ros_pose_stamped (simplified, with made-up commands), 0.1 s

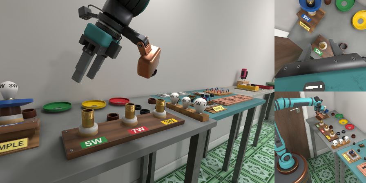R 607 173 937, 30 39 -87, 79 -61 0, 61. Camera 226 237 978, 84 -50 -21, -50 -87 5
pose: {position: {x: 0.6067, y: 0.1732, z: 0.9370}, orientation: {x: -0.868, y: -0.427, z: -0.225, w: 0.111}}
gripper: {position: 0.0608}

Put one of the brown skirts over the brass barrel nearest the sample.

pose: {position: {x: 0.6440, y: 0.1992, z: 0.9819}, orientation: {x: -0.842, y: -0.479, z: -0.214, w: 0.126}}
